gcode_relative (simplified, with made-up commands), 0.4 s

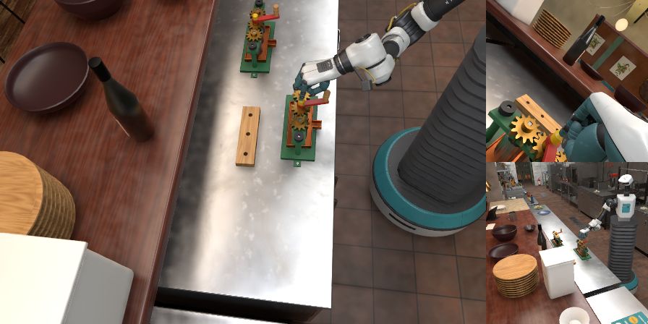R 494 -477 170, 28 -28 -92, 64 -66 39, 0, tips 21 44 80, 17 49 125, 6 43 75, -10 40 66, -22 39 60. Base. Camera 1064 -138 1078, -29 -35 -89, -61 79 -11

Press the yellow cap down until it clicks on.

G91 G1 X2.2 Y-1.9 Z26.2
M100 (index) -0.1 -1.5 -0.1
